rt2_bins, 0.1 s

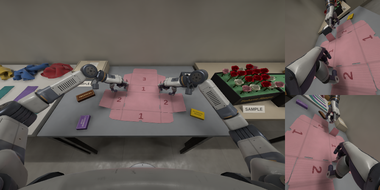R 556 -150 80, 9 15 -98, 43 88 18, 27, tips 16 18 107, 16 76 108, 6 44 74, -10 40 66, -21 39 60. L 576 145 82, 6 -16 -99, -31 94 -17, 27, tips 16 -18 106, 16 -76 107, 6 -44 74, -10 -40 66, -22 -39 59. Base. Head 0 50. Camera 128 0 563, 65 0 -76, 0 -100 0

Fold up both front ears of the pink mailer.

0 111 125 126 128 128 132 182 128 128 128 128 128 128 128 128 128 128 128 128 128 128 128 111 134 125 128 128 124 182 128 128 128 128 128 128 128 128 128 128 128 128 128 128 128 128 128 128 128 128
